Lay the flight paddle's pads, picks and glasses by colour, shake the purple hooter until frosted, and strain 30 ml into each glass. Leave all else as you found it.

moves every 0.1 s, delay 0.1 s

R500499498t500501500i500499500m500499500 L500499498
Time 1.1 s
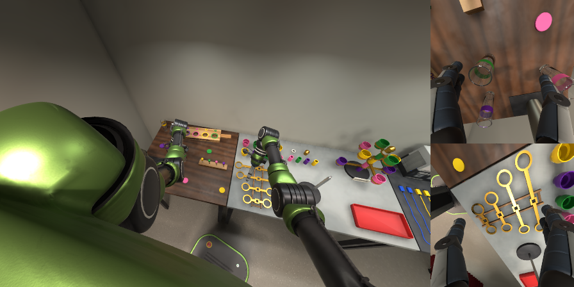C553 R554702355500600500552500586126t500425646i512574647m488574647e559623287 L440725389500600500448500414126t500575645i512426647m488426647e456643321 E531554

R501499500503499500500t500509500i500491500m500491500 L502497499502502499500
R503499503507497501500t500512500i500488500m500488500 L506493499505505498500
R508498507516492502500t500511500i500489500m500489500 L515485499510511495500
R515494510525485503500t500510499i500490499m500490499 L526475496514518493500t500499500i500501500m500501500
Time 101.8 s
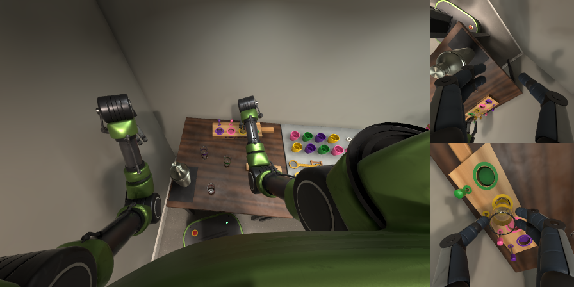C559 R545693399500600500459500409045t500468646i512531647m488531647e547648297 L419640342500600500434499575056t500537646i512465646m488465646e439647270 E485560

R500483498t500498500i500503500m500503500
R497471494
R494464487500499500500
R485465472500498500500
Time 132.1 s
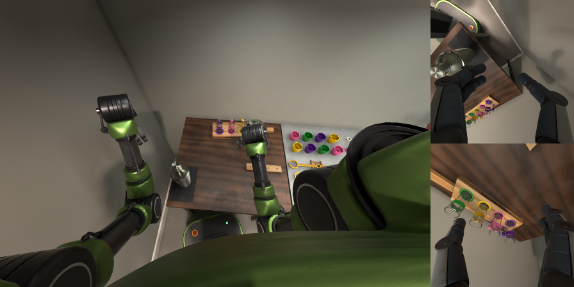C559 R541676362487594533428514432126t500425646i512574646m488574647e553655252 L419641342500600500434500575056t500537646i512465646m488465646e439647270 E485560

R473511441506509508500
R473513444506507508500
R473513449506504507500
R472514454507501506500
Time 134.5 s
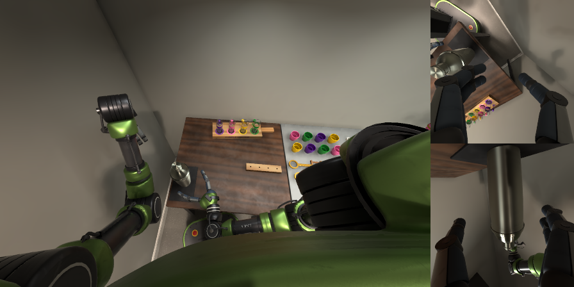C559 R472692306427504568432501427126t500425646i512574646m488574647e577652265 L419641343500600500434499575056t500537646i512465646m488465646e439647270 E485560

hold
hold
hold
R494499505
R486499511
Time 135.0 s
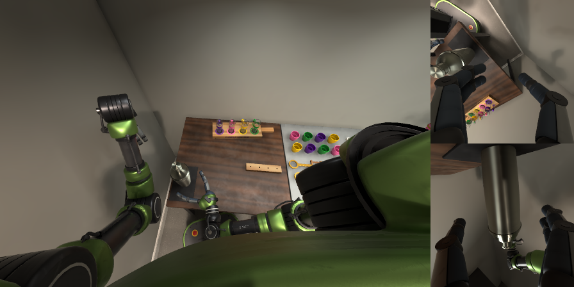C559 R471693305426500568432500426126t500425646i512574646m488574647e575652265 L419641343500600500434499575056t500537646i512465646m488465646e439647270 E485560

R477499519
R471499524
R468499528
R468499529
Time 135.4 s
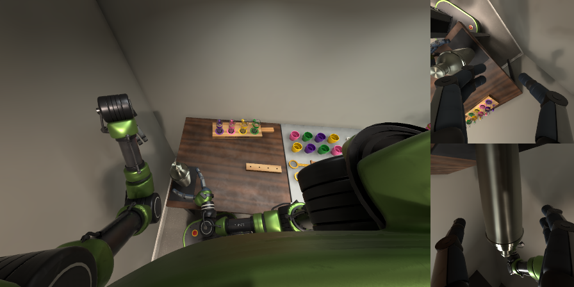C559 R465693311426500568432500426126t500425646i512574646m488574647e570654262 L419641343500600500434499575056t500537646i512465646m488465646e439647270 E485560

R472499526
R477499521
R482499516
R486499513
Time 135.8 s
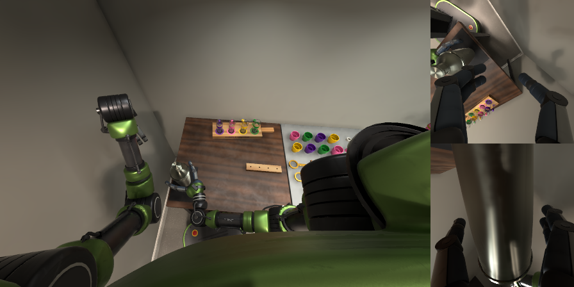C559 R455693320426500568432500426126t500425646i512574646m488574647e561655260 L419641343500600500434499575056t500537646i512465646m488465646e439647270 E485560

R491499509
hold
hold
Ri500495500m500496500
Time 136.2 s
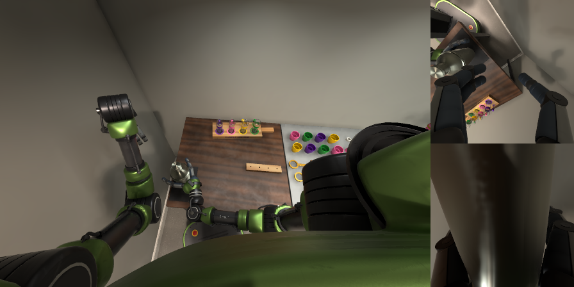C559 R451693323426500568432500426126t500425646i512574646m488574647e557655260 L419641343500600500434499575056t500537646i512465646m488465646e439647270 E485560

Ri500487500m500488500
Rm500488500
Ri500489500m500489500
Ri500488500m500489500
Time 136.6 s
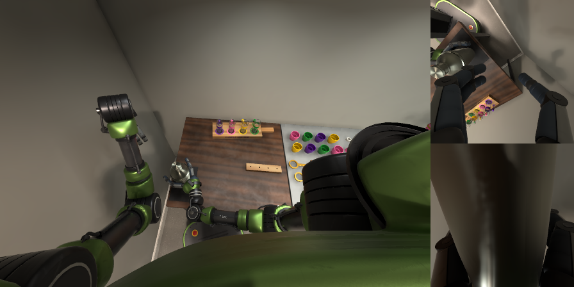C559 R451693323426500568432500426119t500425646i512561647m488562647e557655261 L419641343500600500434499575056t500537646i512465646m488465646e439647270 E485560

Ri500488500m500489500
Ri500488500m500489500
Ri500488500m500489500
Ri500488500m500489500
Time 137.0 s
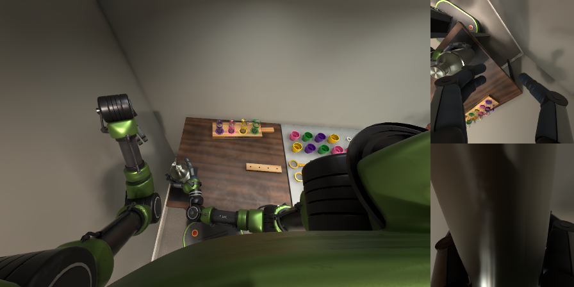C559 R451693323426500568432500426106t500425646i512548647m488550647e557655260 L419641343500600500434499575056t500537646i512465646m488465646e439647270 E485560

Ri500488500m500489500
Ri500488500m500502500
Ri500488500
Rt500507502i500498499m500495499
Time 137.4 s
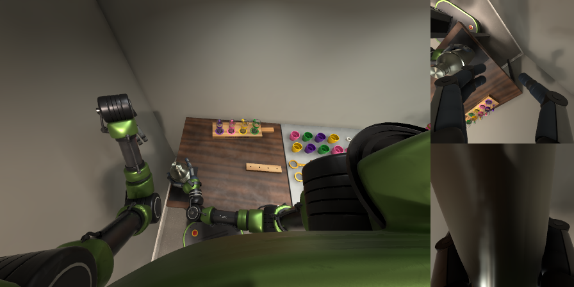C559 R451693323427500568432500427096t500425646i512534647m488542647e557655261 L419641343500600500434499575056t500537646i512465646m488465646e439647270 E485560

Ri500502499
Rt500507502i500503500
Ri500498500m500495500
Rt500502500i500495500m500498500
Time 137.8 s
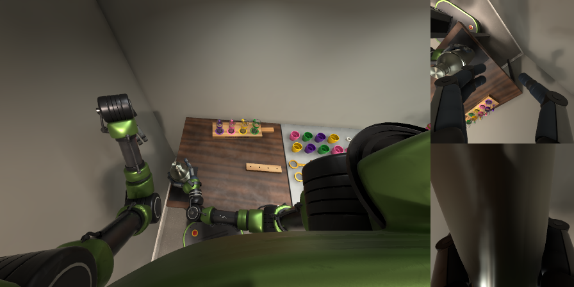C559 R451693323427500568432500427086t500432648i512534646m488537646e557655261 L419641343500600500434499575056t500537646i512465646m488465646e439647270 E485560

hold
R500498499t500501499m500498500
R500493499t500502500m500497500
R501485500499500501500t500502500m500496500
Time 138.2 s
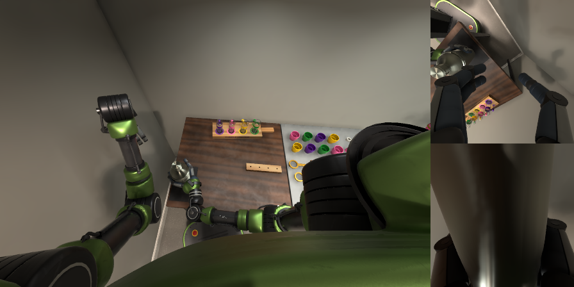C559 R451692323427500568432500427082t500433647i512530646m488535646e557655261 L419641343500600500434499575056t500537646i512465646m488465646e439647270 E485560

R505474503497501505500t500502500i500498500m500496500
R509465508495503508500i500497500
R514458514492505513500t500503500
R518455518489507516500t500503500i500497500m500498500
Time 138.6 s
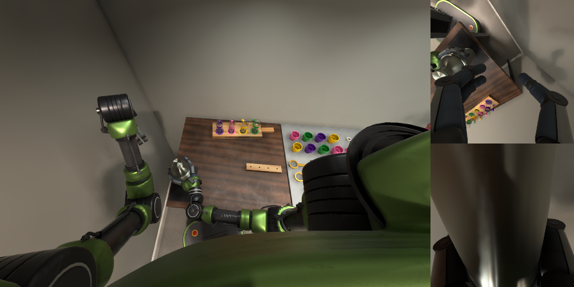C559 R453684325428499569431494428077t500436647i512528646m488531646e560655260 L419641343500600500434500575056t500537646i512465646m488465646e439647270 E485560

R521454521487507518500t500504500i500497500m500496500
R524455523487508518500t500504500i500495499m500495499
R525459524486508518500t500505500i500493498m500495499
R526463525486508518500t500506500i500491498m500494499
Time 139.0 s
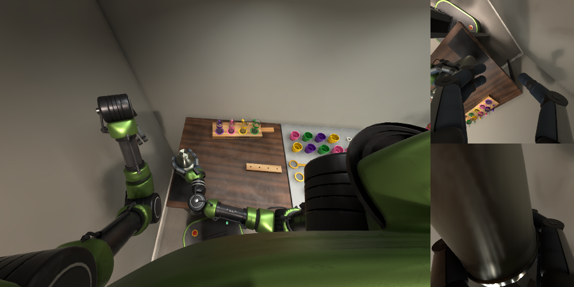C559 R460670332434496575429470437071t500439647i512527646m488529646e566654258 L419641343500600500434500575056t500537646i512465646m488465646e439647270 E485560

R527466525485507518500t500507500i500490498m500494499
R528470526485507518500t500506501i500490498m500493499
R529473527485507517500
R530476528486508518500t500506501i500490497m500493498
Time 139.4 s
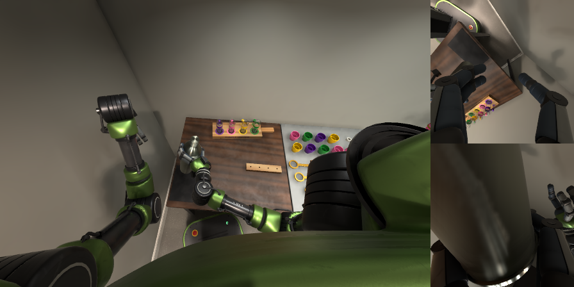C559 R469659342442497581433446450065t500443647i512525646m488526646e569654254 L419641343500600500434499575056t500537646i512465646m488465646e439647270 E485560

R532479529486508518500
R533482529486508518500t500508501i500489497m500492498
R534484530487508519500
R535486531487508519500t500509501i500487497m500491498
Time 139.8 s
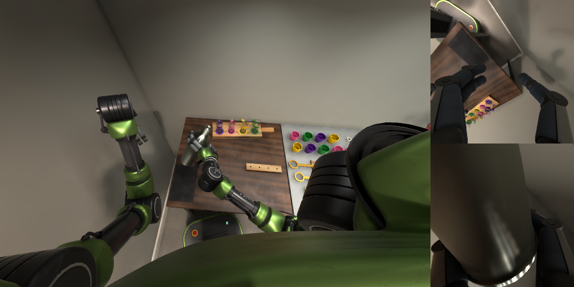C559 R479653352450499586442426465063t500445647i512524646m488526646e568653250 L419641343500600500434500575056t500537646i512465646m488465646e439647270 E485560

R536488532488508520500
R537489533488509520500t500510501i500486496m500489497
R538491534489509521500t500511502
R540492534490509521500t500512501i500485495m500488496
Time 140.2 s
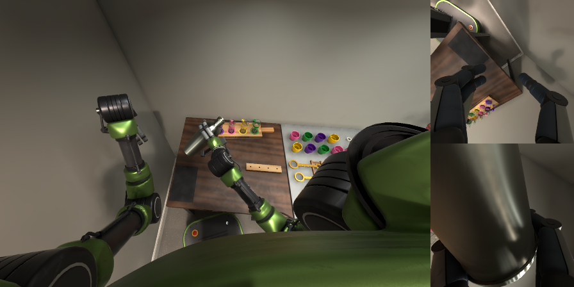C559 R489650362457500590456413479061t500446646i512524646m488525646e565654247 L419641343500600500434499575056t500537646i512465646m488465646e439647270 E485560

R541494535491508521500
R542495536492508522500t500513501i500484495m500487496
R542497536493508522500t500514501i500483495m500486496
R541498534494508521500
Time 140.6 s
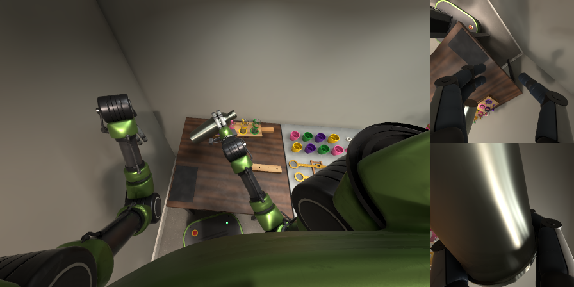C559 R503648374465501594477403492060t500447646i512524645m488525646e559654247 L419641342500600500434499575056t500537646i512465646m488465646e439647270 E485560

R534500528495506517500t500515501i500482494m500485495
R525500520496504513500t500516501m500484495
R514500511t500517501i500481494m500483495
Rt500518501
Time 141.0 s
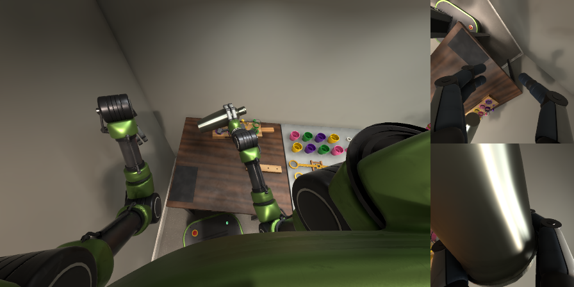C559 R515648385472500596498400499059t500448646i512523645m488525646e554655251 L419641342500600500434499575056t500537646i512465646m488465646e439647270 E485560

R502498500499501502500t500519500i500480493m500482494
hold
Rt500521500i500479492m500481493
hold
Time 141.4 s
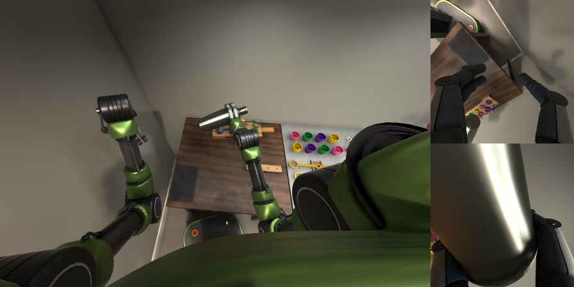C559 R516648386473500596500400500057t500449646i512523645m488525646e554655252 L419641342500600500434499575056t500537646i512465646m488465646e439647270 E485560

R500499498t500522500i500478492m500479492
R496500494499499499500
R490501489499498496500t500523500i500477492m500478492
R480502479500496491500t500524500
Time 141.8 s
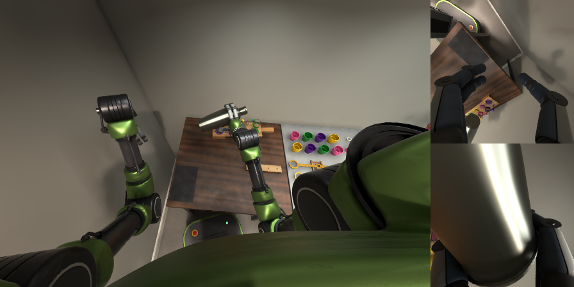C559 R516649385473500596499400500057t500449646i512523645m488524646e554655251 L419641342500600500434500575056t500537646i512465646m488465646e439647270 E485560

R472505470501494486500t500525499i500476491m500477491
R464507462502492482500
R461508458504491479500t500527499i500475491m500476491
R459508457505490478500t500527499i500474490m500475490
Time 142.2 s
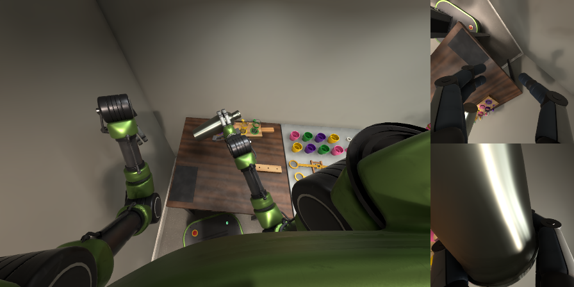C559 R506651375467504594482402497056t500450646i512522645m488524645e557655248 L419641342500600500434499575056t500537646i512465646m488465646e439647270 E485560

R458508457507489478500t500528499m500474490
R458508457508488478500t500529498i500473489
R458508457510488478500
R457508457512488478500t500531498i500472489m500473489
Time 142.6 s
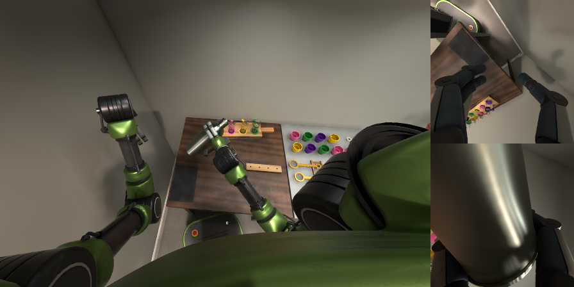C559 R492654361457506590458410486055t500451646i512522645m488524645e564653245 L419641343500600500434499575056t500537646i512465646m488465646e439647270 E485560

R456507457514487478500
R456507458515487479500t500532497i500471488m500471488
R456508458516487479500
R456510459518488480500t500533496i500470487m500470487
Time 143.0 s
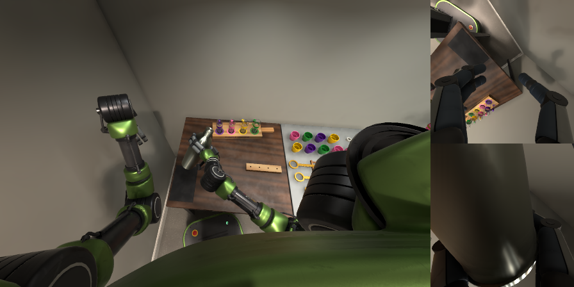C559 R477657347446504584441428465054t500452646i512522645m488524645e570653249 L419641343500600500434499575056t500537646i512465646m488465646e439647270 E485560

R457512459520488480500
R458516459521489481500t500534496i500469487m500469486
R459519460521489481500
R462524462520490482500t500535495i500469486m500468485
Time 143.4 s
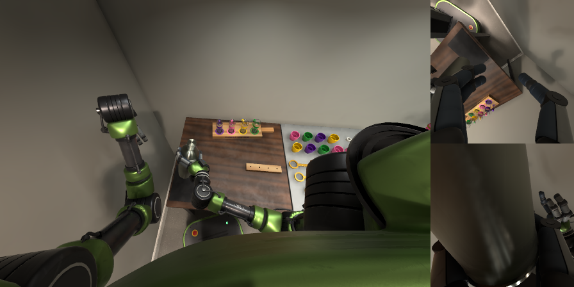C559 R463662334436499577432453443052t500453646i512521644m488524645e570654255 L419641343500600500434499575056t500537646i512465646m488465646e439647270 E485560

R467527466518490483500
R475525473514492486500
R483520481510494490500
R491512489506497494500
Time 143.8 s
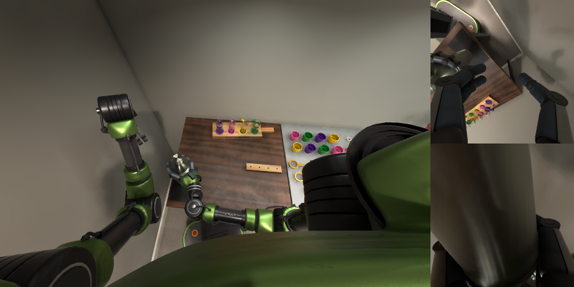C559 R452670323428497569433479429050t500455646i512520644m488524645e565655259 L419641343500600500434500575056t500537646i512465646m488465646e439647270 E485560

hold
hold
hold
R500498499499500499500
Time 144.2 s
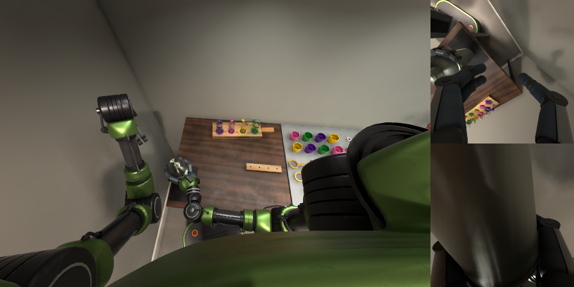C559 R451673322427497568433484427050t500455645i512520644m488524645e564655260 L419641343500600500434499575056t500537646i512465646m488465646e439647270 E485560

hold
hold
R501499499500500499500
hold
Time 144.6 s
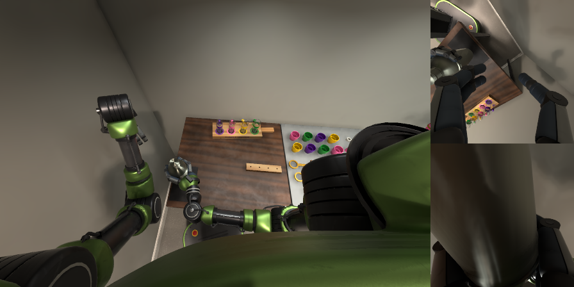C559 R451673322427497568433484427050t500455645i512520644m488524645e564655260 L419641343500600500434500575056t500537646i512465646m488465646e439647270 E485560

R501502499
R501509499
R500515499
R500518499
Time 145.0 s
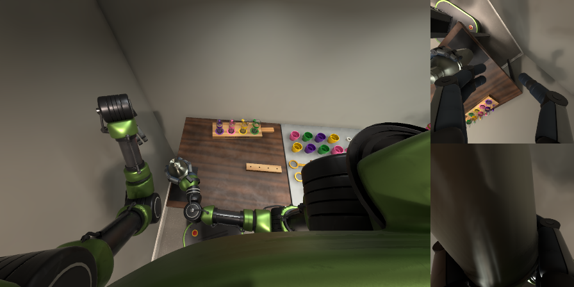C559 R451674322427497568433484427049t500455645i512520644m488524645e564655260 L419641343500600500434499575056t500537646i512465646m488465646e439647270 E485560

R500516499
R501513499
R501510499t500519499i500483494m500481493
Rt500502500i500498500m500498500
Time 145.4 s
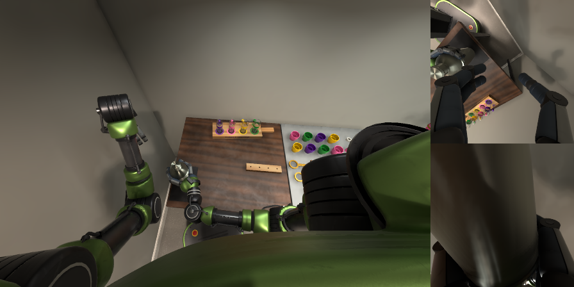C559 R451680322427497568433484427049t500455645i512520644m488524645e562655260 L419641343500600500434500575056t500537646i512465646m488465646e439647270 E485560

Rt500499500i500501500m500501500
Rt500498500i500501500m500501500
R501500499500500500500t500497500i500502500m500502500
Rt500494500i500509500m500509500
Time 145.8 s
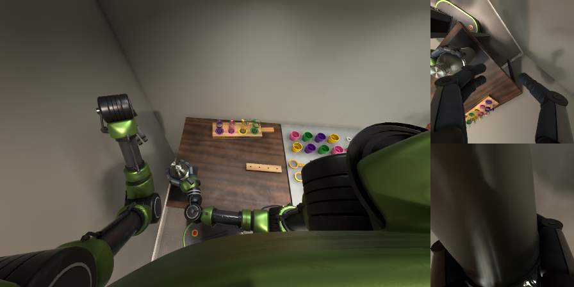C559 R451681322427498568433485427057t500452645i512524645m488528646e562655260 L419641343500600500434499575056t500537646i512465646m488465646e439647270 E485560

Rt500485500i500529501m500526500
Rt500481499i500536499m500532499
R500499499t500484499i500524500m500522500
Rt500495500i500508500m500507500
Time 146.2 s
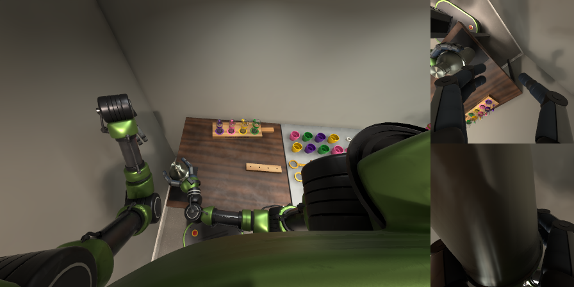C559 R451681322427498568433485427100t500436645i512553646m488554646e562655260 L419641343500600500434500575056t500537646i512465646m488465646e439647270 E485560

Rt500504501i500498501m500498501
Rt500508501
R500503499501500499500t500507500m500497500
R500509500502500497500t500505500
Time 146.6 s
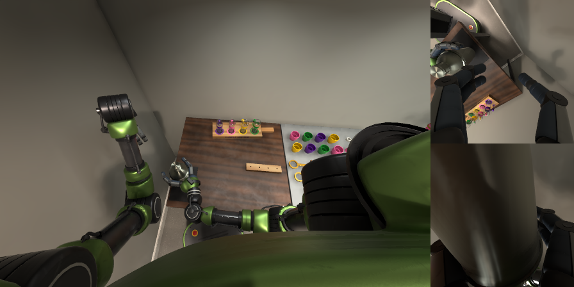C559 R451681322427498568433485427100t500437646i512555647m488555647e562655260 L419641343500600500434499575056t500537646i512465646m488465646e439647270 E485560

R499516500504500495500m500499500
R499522501505500493500t500501500
R498525501506500493500t500499500
R498525501506500493500
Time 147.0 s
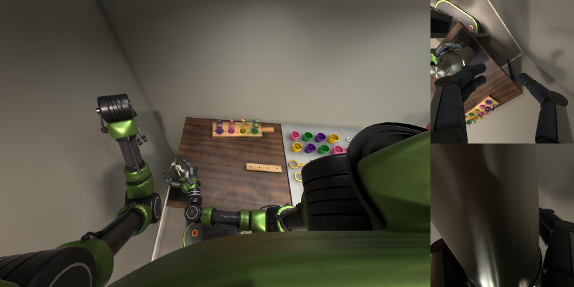C559 R450686322427499568432492427096t500441646i512554647m488554646e560655260 L419641343500600500434499575056t500537646i512465646m488465646e439647270 E485560

R499520500505500494500
Rt500499500
hold
hold
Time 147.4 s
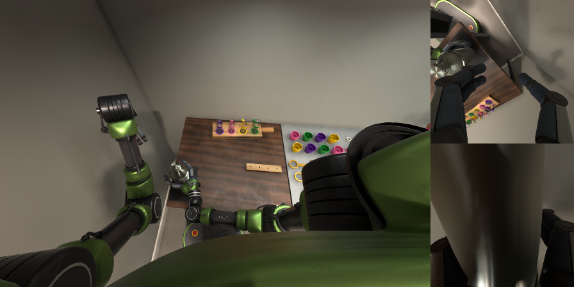C559 R450692322426500568432500426097t500439646i512554647m488554647e556656261 L419641343500600500434499575056t500537646i512465646m488465646e439647270 E485560

R500500499i500493500m500492500
Ri500488500m500488500
Ri500488500m500488500
Ri500488500m500488500
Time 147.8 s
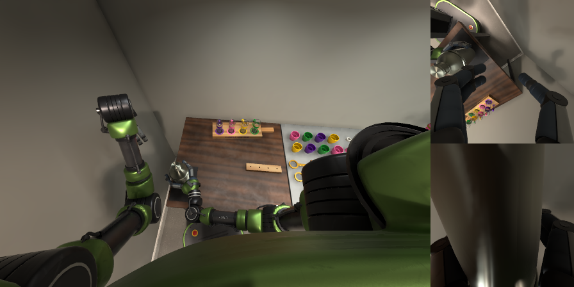C559 R450693322426500568432500426090t500439646i512546647m488546647e556656261 L419641343500600500434499575056t500537646i512465646m488465646e439647270 E485560

Ri500488500m500488500
Ri500488500m500488500
Ri500488500m500488500
Rt500507501i500498500m500498500
